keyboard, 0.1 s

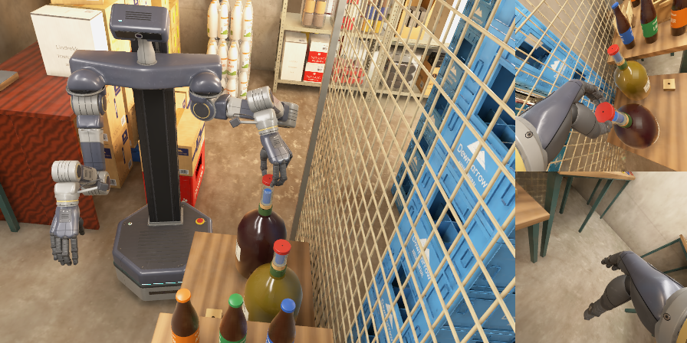R -481 930 767, 0 100 0, 14 0 -99, 96, tips 15 -12 123, 21 106 124, 4 106 125, -13 107 122, -28 104 102. L 98 696 877, -1 100 -2, -55 1 83, 38, tips 16 -20 124, 24 -72 125, 6 -72 125, -10 -43 56, -22 -41 51. Base. Camera 1111, 5 61 79, 100 -9 0

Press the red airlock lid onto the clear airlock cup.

L> a1 f7 x15
